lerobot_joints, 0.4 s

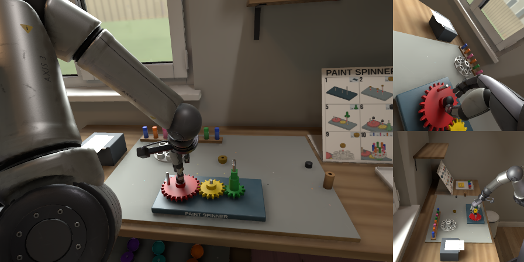R joints 147 -12 -54 139 105 -51 -122, 349 -333 87, 0 0 -100, 99 -12 0, 26, tips 13 20 105, 20 58 105, 5 58 105, -8 34 55. Torso joints 694. Base. Camera -146 -245 435, 87 -25 -43, -30 -95 -6
{"j1.pos": 146.7, "j2.pos": -11.6, "j3.pos": -53.6, "j4.pos": 139.5, "j5.pos": 104.8, "j6.pos": -51.0, "j7.pos": -121.7, "grip.pos": 32, "thumb_x.pos": 12.9, "thumb_y.pos": 19.9, "thumb_z.pos": 104.9, "index_x.pos": 19.7, "index_y.pos": 58.5, "index_z.pos": 105.5, "middle_x.pos": 5.5, "middle_y.pos": 58.4, "middle_z.pos": 105.3, "ring_x.pos": -8.2, "ring_y.pos": 33.8, "ring_z.pos": 55.1, "t1.pos": 694.2, "forward.pos": 0.0, "left.pos": 0.0, "turn_left.pos": 0.0}

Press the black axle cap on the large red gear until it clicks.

{"j1.pos": 144.6, "j2.pos": -9.9, "j3.pos": -52.3, "j4.pos": 139.6, "j5.pos": 108.7, "j6.pos": -51.3, "j7.pos": -125.3, "grip.pos": 32, "thumb_x.pos": 12.6, "thumb_y.pos": 19.5, "thumb_z.pos": 105.0, "index_x.pos": 19.6, "index_y.pos": 58.6, "index_z.pos": 105.5, "middle_x.pos": 5.4, "middle_y.pos": 58.8, "middle_z.pos": 105.5, "ring_x.pos": -8.2, "ring_y.pos": 33.8, "ring_z.pos": 55.3, "t1.pos": 694.3, "forward.pos": 0.0, "left.pos": 0.0, "turn_left.pos": 0.0}
